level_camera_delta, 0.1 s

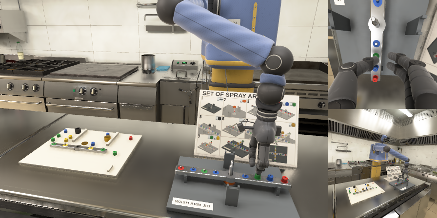R 325 469 674, 0 100 -1, 21 1 98, 20, tips 0 -20 175, 15 23 178, -15 22 178. Base. Camera 565, 0 36 93, 100 0 0

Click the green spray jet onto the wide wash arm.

R500499502502500500508t500492504i500500500m500500500 B500500500
